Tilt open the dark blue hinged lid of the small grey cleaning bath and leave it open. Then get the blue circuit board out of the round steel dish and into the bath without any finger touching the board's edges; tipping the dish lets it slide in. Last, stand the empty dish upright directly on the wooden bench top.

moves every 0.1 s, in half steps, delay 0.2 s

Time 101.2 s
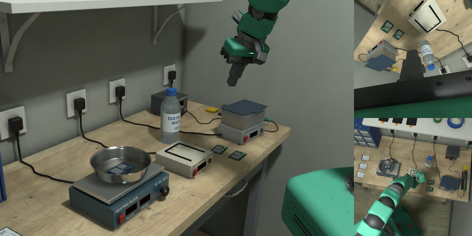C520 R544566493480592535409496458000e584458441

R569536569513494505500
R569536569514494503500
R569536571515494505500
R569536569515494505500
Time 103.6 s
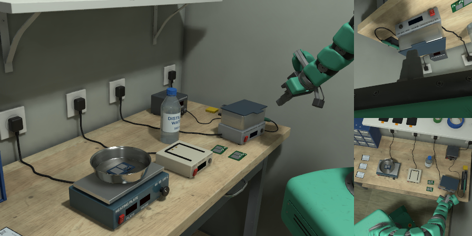C520 R592594541461575554418500442000e632491479

R482544517511500508500
R476564528516500511500
R473570533518500512500
R466556534514500509500
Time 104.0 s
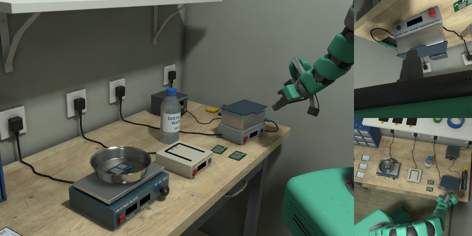C520 R589600544458570558419500442000e626495484

R467536532509502506500
R468516526
R476502519502500500500
R485482511
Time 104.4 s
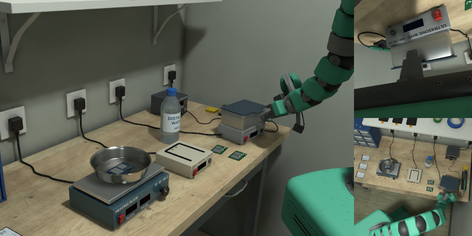C520 R582612551455562564418500442000e618510494

R493468505
R495452505
R490442510
R482438517505500505500
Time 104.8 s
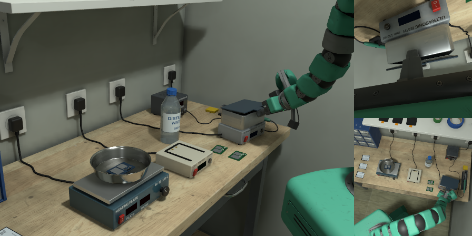C520 R579608553455562564418500442000e615509495

R475438521509500508500
R468438528511500506500
R463442533513500507500
R459452539513500509500
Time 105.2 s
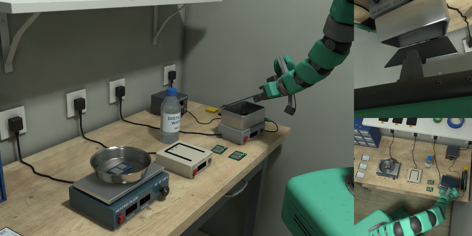C520 R575595558453557567418500442000e615501491

R457462542511500508500
R453470541511500508500
R453478541511500508500
R460486537509500506500
